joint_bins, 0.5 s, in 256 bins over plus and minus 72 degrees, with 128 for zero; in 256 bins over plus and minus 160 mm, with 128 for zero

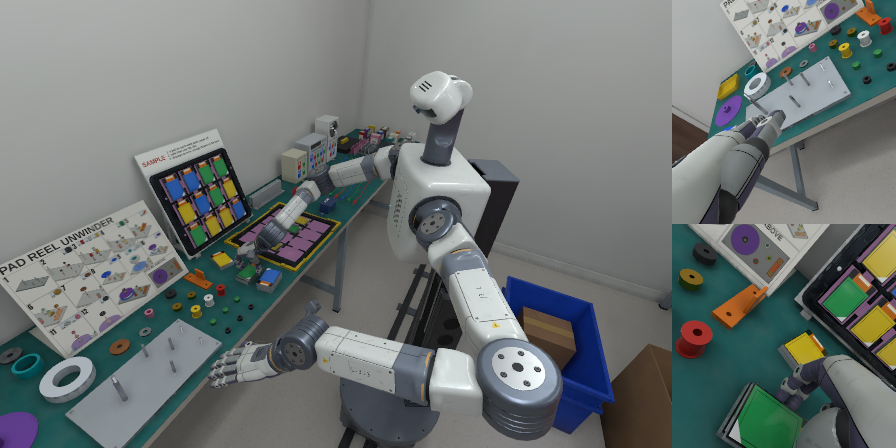R joints 61 24 -87 87 26 -82 95, 602 -109 31, 0 -2 -100, 91 -42 1, 55, tips 15 10 125, 23 79 126, 7 80 126, -10 40 62, -21 39 56. L joints 46 92 -62 119 71 -39 19, 460 400 172, 0 0 -100, -97 26 0, 29, tips 56 -104 74, 27 -144 97, 4 -153 102, -18 -145 97, -40 -124 84. Torso joints 749. Base. Camera 347 797 854, -5 -83 -55, -100 2 6

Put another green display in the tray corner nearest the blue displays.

133 159 122 159 133 159 93 105 128 129 127 128 128 128 128 128 128 128 128 127 128 129 127 128 128 128 128 128 128 128 76 128 128 128 128 128 128 128 128 128 128 128 128 128 128 128 128 128 128 128
